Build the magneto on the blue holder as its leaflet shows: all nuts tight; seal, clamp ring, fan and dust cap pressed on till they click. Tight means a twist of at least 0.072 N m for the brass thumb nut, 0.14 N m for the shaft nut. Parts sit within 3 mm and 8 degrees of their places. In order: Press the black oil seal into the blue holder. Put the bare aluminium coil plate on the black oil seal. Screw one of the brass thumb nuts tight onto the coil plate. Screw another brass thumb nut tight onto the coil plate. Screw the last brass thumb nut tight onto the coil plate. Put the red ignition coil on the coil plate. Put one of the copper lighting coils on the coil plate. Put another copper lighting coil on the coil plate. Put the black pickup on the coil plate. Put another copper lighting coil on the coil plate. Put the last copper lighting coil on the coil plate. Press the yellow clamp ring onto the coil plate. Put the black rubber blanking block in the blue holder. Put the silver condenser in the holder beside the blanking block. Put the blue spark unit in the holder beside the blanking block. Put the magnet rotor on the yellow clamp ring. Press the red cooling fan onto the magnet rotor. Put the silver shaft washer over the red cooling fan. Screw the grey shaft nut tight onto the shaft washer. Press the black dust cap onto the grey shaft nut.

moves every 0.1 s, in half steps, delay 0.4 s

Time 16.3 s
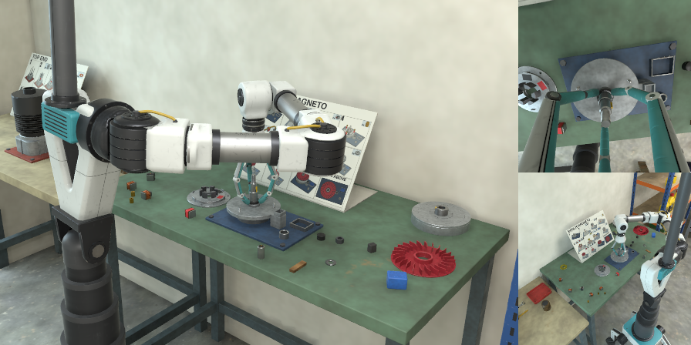C522 R500678647500600500522500402027t500481698i518511699m482511699e535611566

R498504500t500506499i492495498m509495498
R498502500t500499500i500500501m500500501
R498500500i501500500m499500500
Rt500498500i501501500m499501500
R496498500t500498500i501501500m499501500
R496488500t500498500i502501500m498501500
R496456502t500491500i507504500m492504500
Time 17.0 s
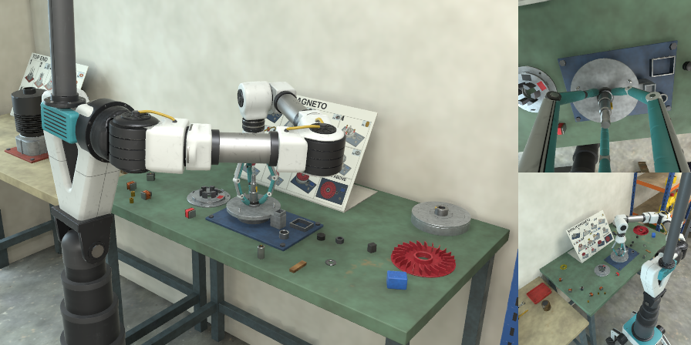C522 R500679647500600500522500402029t500480699i518511699m482511699e535611566

R496420502t500485500i512507500m488507500
R494384504t500483500i514508500m486508500
R487370509500496500500
R464386534498490500500e493446554
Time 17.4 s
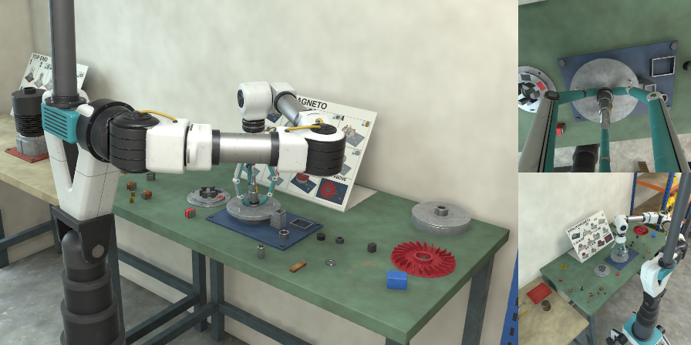C522 R500679646500600500522500402033t500478699i520512699m480512699e535612566

R438422562498482500500t500499500e487458585
R415476585498474500500t500499501e477478615
R404520596500470500500
R402560594500466500500
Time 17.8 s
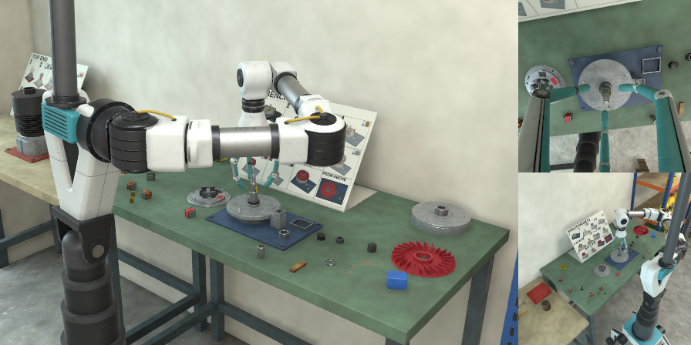C522 R499663647500600501522501403066t500460699i534520699m466520699e535605567

R407582589500466500500
R413598583500466500500
R419602579502468500500
R432598564502470500500
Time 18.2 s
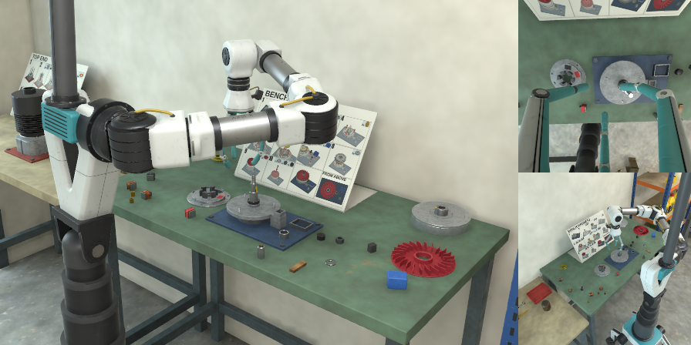C522 R488655659500600499535499406070t500458699i535521699m464521699e532599585

R449586547502474500500
R470556526502482500500
R485528513
hold
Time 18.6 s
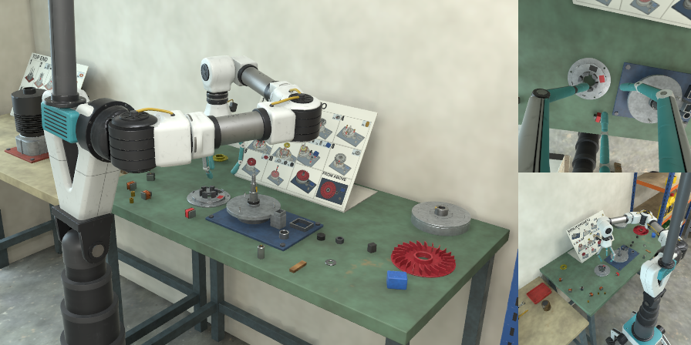C522 R471673676500600499555499416070t500458700i535521699m464521699e523609607

R496500500502500500500
hold
hold
R496508498t500505500i496497500m504498500
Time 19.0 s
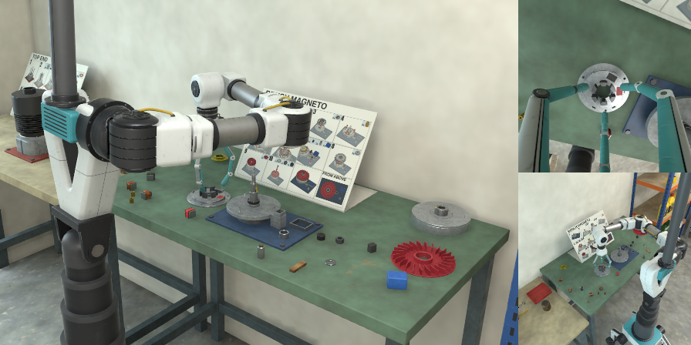C522 R466682681500600499563499422070t500458700i535521699m464521699e520613611

R494520498
R496528498t500505500
R496526500t500505500i496498500m504497500
R498518500t500505500i496498500m504497500
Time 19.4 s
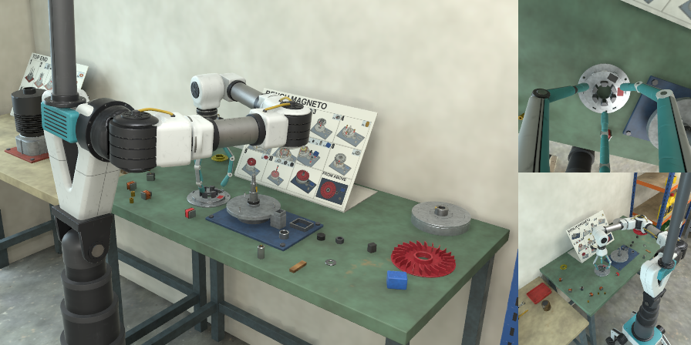C522 R466682681500600500563500422070t500458700i535521699m464521699e520613611

Rt500505500i496498500
Rt500506500i496498500m504498500
Rt500501500i500500501m501500500
Rt500510497i489493497m512493497
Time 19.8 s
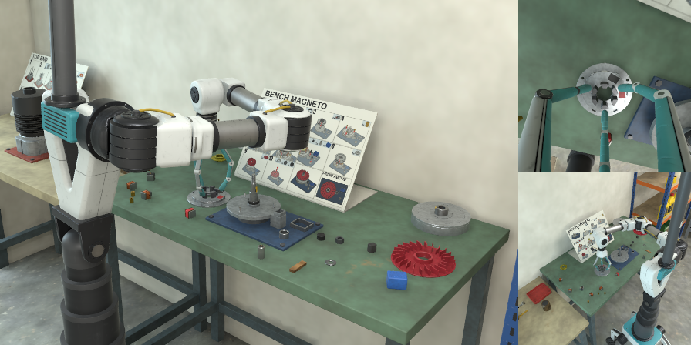C522 R466686680500600500563500422059t500464700i531518699m468519699e520615611

Rt500519494i477486493m523486493
Rt500527492i468481488m532481489
Rt500525493i469482489m531482489
R498480498500508500500
R504452492500524500500
R513424485502546500500
R524408473500568500500
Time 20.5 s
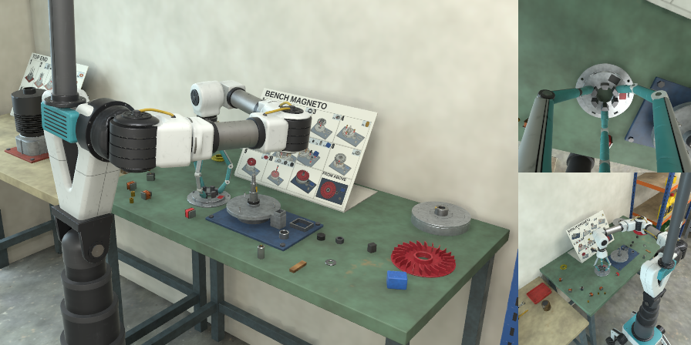C522 R466688680500600500563500422049t500470699i527516699m473516699e520616610

R532406464500586500500
R539408458500600500500
R541412454500610500500
R543414452500618500500e525456443
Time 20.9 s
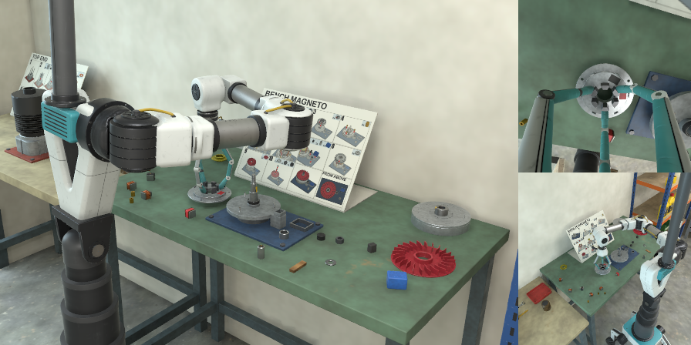C522 R467682679500600500553500415049t500470699i527516699m473516699e521613609

R545416451498624500500e524452441
R547420449498630500500
R553428445498630500500
R558438439498626500500
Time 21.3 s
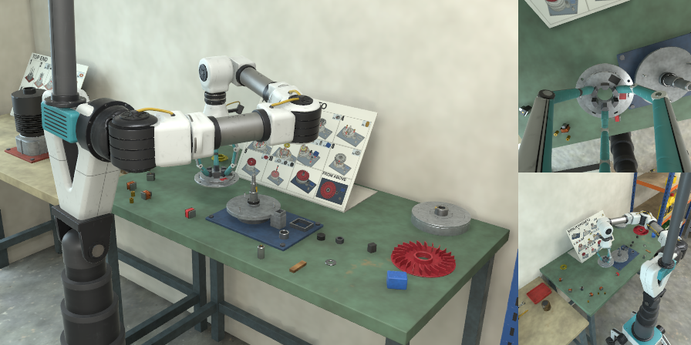C522 R473667673500600501500501400049t500470699i527516699m473516699e526606601

R564454434498618500500
R566472428500610500500
R566494430500600500500
R560514435498592500500
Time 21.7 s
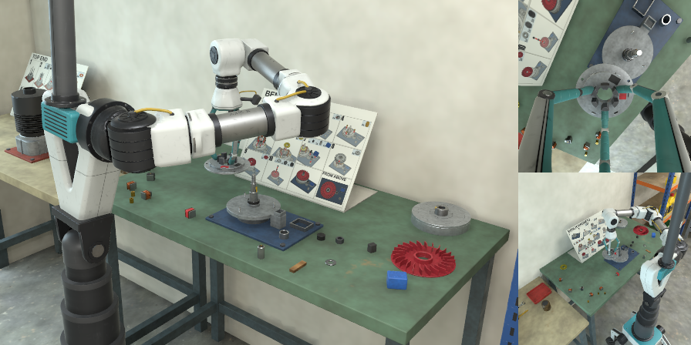C522 R484652663500600501426500433049t500470699i527516699m473516699e531597588

R545534453498572500500
R524552473498544500500
R507564490
R498572500e503530486
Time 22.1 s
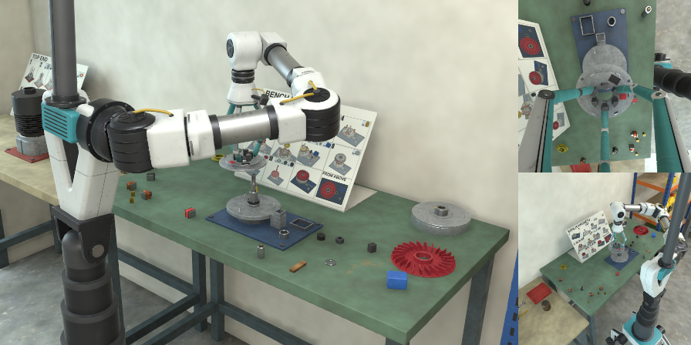C522 R495648651500600501400500491049t500470699i527516699m473516699e534596571

R496574502
R496574500
R496558500
R496534498
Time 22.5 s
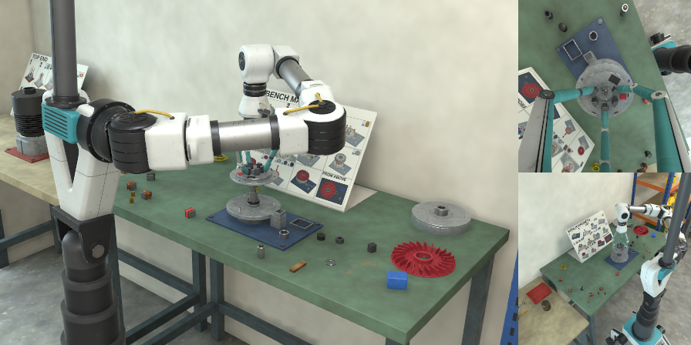C522 R500656646499600500401499516049t500470699i527516699m473516699e535600566

Rt500523494i468482488m531481489
R496500500
hold
hold
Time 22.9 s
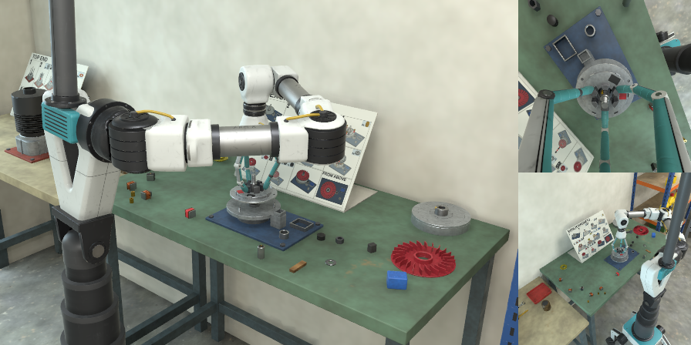C522 R500669646499600500401499517049t500470699i527516699m473516699e535605566

R498498500500498498500
R498502500
R498504500500498500500
R496504500
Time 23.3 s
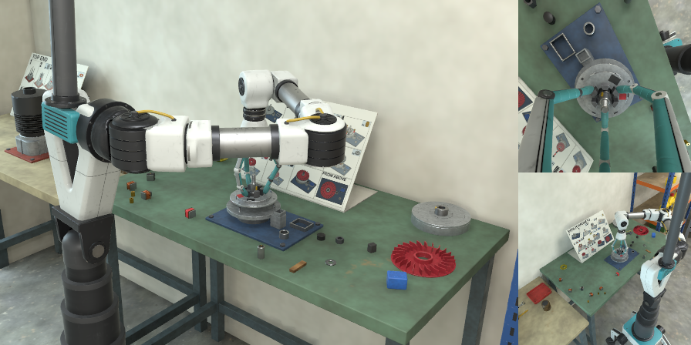C522 R500671646500600500401500517049t500470699i527516699m473516699e535606565

R498504500
R496506500
hold
hold
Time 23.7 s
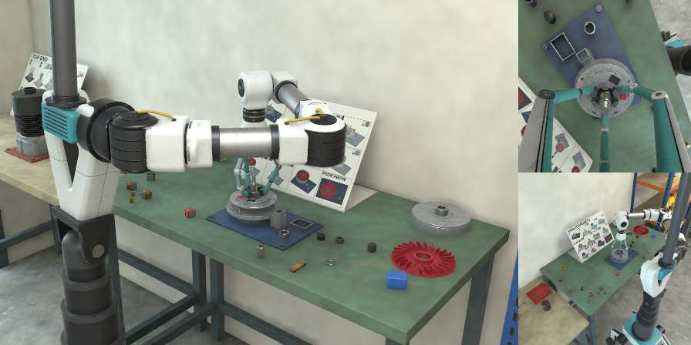C522 R500672646500600500401500516049t500470699i527516699m473516699e535606565

R498498500
Ri469481489
hold
hold
